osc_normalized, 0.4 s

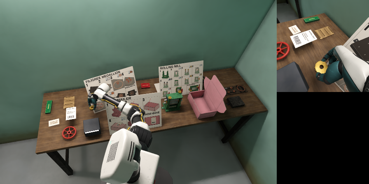R 485 -500 125, -3 43 -90, 90 -38 -21, 22, tips 15 21 124, 15 71 126, 7 44 63, -10 42 57, -22 41 51. Base. Camera -69 176 1319, 17 -61 -77, -95 -30 3

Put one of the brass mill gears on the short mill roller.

[-0.404, -0.198, 0.077, -0.015, 0.115, 0.061, 0.85, 0.000, 0.000, 0.000, 0.000, 0.000, 0.000, 0.000, 0.000, 0.000, 0.000, 0.000, 0.000, -0.003, 0.008, -0.007, 0.000, 0.000, 0.000]
